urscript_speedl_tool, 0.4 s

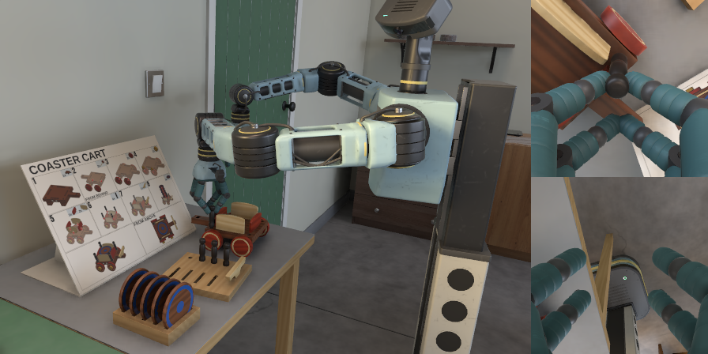R -70 375 1419, -1 100 1, 56 0 83, 47, tips 19 -32 131, 19 32 131, -19 31 131, -19 -31 131. L -129 424 1119, 1 100 1, -90 1 -43, 6, tips 18 10 130, 19 -13 130, -19 -4 129, -19 6 129. Base. Camera 533, 2 28 96, 100 -5 0

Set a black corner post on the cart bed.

speedl(in_tool([0.000, 0.000, 0.000, 0.00, 0.00, 0.00]), a=5) # right
rq_move(148) # right
set_thumb([0.000, 0.000, 0.000]) # right
set_index([0.000, 0.000, 0.000]) # right
set_middle([0.000, 0.000, 0.000]) # right
set_ring([0.000, 0.000, 0.000]) # right
speedl(in_tool([0.000, -0.001, 0.010, 0.00, 0.00, 0.00]), a=5) # left
rq_move(230) # left
set_thumb([0.000, 0.050, 0.020]) # left
set_index([0.000, -0.080, 0.043]) # left
set_middle([0.000, -0.063, 0.035]) # left
set_ring([0.000, 0.064, 0.035]) # left
set_base([0.000, 0.000, 0.000])
